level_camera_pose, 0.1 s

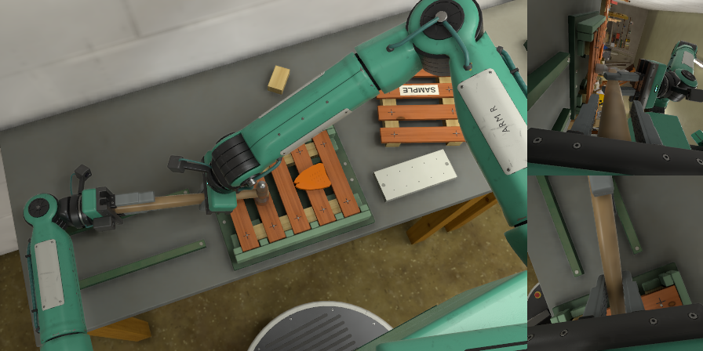R -117 974 303, -37 93 -5, -13 0 99, 20. L -223 965 296, 99 -2 13, -2 -100 1, 44. Base. Camera 1060, 0 94 34, 100 0 0
R471743326463593495487500599020 L444741324599498513498400501044 B500500500

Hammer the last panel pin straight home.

R471743326463593496487500599000 L444741324599498511498400501044
